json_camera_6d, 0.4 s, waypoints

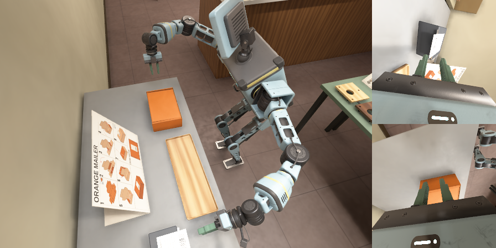R -202 -340 1319, 6 77 63, 97 -20 15, 28. L 66 421 789, -89 43 16, -37 -48 -80, 31. Base. Camera 1000, 1 -60 -80
{"right": {"position": [-0.202, -0.340, 1.319], "rotation": [-0.247, -0.599, 0.762, 0.967, -0.203, 0.153], "gripper": 0.028}, "left": {"position": [0.066, 0.421, 0.789], "rotation": [0.266, 0.767, -0.584, -0.371, -0.478, -0.796], "gripper": 0.031}, "base": [0.000, 0.000, 0.000]}

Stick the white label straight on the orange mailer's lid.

{"right": {"position": [-0.202, -0.340, 1.319], "rotation": [-0.246, -0.599, 0.762, 0.967, -0.204, 0.152], "gripper": 0.028}, "left": {"position": [0.016, 0.458, 0.797], "rotation": [0.265, 0.766, -0.586, -0.365, -0.483, -0.796], "gripper": 0.031}, "base": [0.000, 0.000, 0.000]}
